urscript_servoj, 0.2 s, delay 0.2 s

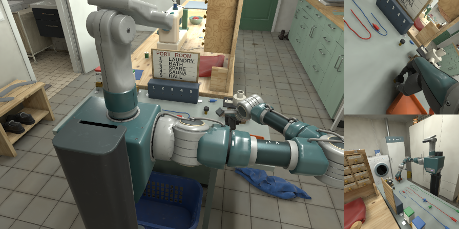R joints 68 91 -79 127 69 -46 23, 439 -288 915, 2 0 -100, 94 34 2, 11, tips 16 29 124, 15 65 125, 7 45 63, -10 43 56, -22 42 51. Torso joints 661. Base. Camera -380 -223 1558, 80 18 -58, 22 -97 0
servoj([1.1890, 1.5817, -1.3723, 2.2096, 1.2069, -0.8002, 0.4079])
rq_move(226)
set_thumb([0.016, 0.029, 0.124])
set_index([0.015, 0.065, 0.125])
set_middle([0.007, 0.045, 0.063])
set_ring([-0.010, 0.043, 0.056])
set_little([-0.022, 0.042, 0.051])
set_torso([0.661])
set_base([0.000, 0.000, 0.0000])

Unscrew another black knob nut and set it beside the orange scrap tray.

servoj([1.1861, 1.5799, -1.3761, 2.2083, 1.2035, -0.8002, 0.4080])
rq_move(212)
set_thumb([0.016, 0.025, 0.124])
set_index([0.015, 0.069, 0.125])
